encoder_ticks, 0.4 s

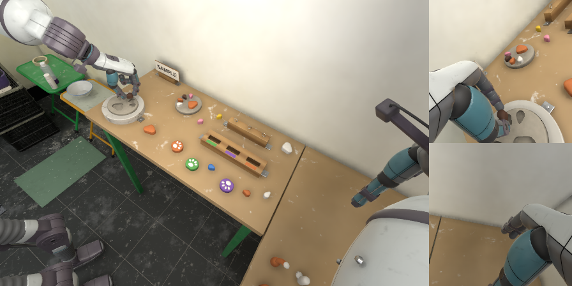R joints 81 46 -47 78 53 -71 21, 894 -395 266, 0 0 -100, 100 1 0, 119, tips 21 -14 152, 30 130 154, 6 130 155. L joints 46 73 -54 131 27 -65 70, 540 313 74, 0 -1 -100, -100 -9 0, 9, tips 22 -38 153, 23 -78 155, 9 -55 80. Torso joints 510. Base. Camera 487 -366 610, 35 48 -80, 87 -49 8
2968,2576,1516,2936,2656,1235,2282,119,21,-14,152,30,130,154,6,130,155,2575,2877,1429,3533,2352,1312,2844,9,22,-38,153,23,-78,155,9,-55,80,510,0,0,2048

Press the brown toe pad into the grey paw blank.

2968,2575,1516,2935,2656,1235,2281,119,21,-14,152,30,130,154,6,130,155,2570,2871,1425,3525,2342,1315,2842,0,23,-46,151,25,-69,153,9,-55,80,510,0,0,2048
